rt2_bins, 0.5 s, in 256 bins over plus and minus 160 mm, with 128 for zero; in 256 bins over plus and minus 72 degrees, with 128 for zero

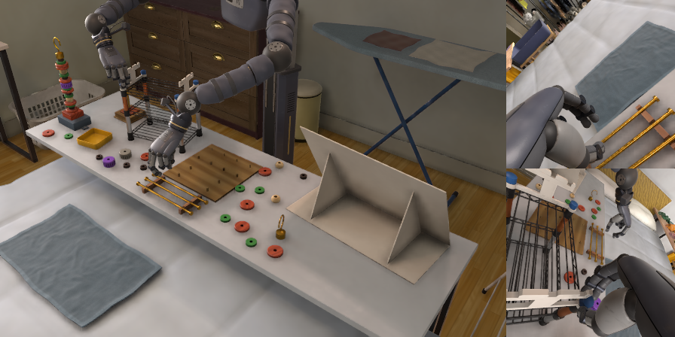R 613 9 233, -2 3 -100, -4 100 3, 16, tips 16 31 124, 23 61 125, 6 62 125, -10 43 56, -22 41 51. L 660 420 115, 0 0 -100, -99 -17 0, 27, tips 15 -26 124, 24 -68 126, 7 -68 126, -10 -40 66, -21 -39 60. Base. Camera 1143 1618 982, -47 -68 -57, -83 56 0

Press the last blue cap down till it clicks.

0 128 128 128 128 128 128 184 127 125 128 128 132 128 128 132 128 128 126 134 128 127 132 128 128 128 128 128 128 183 128 128 128 128 128 128 128 128 128 128 128 128 128 128 128 128 128 128
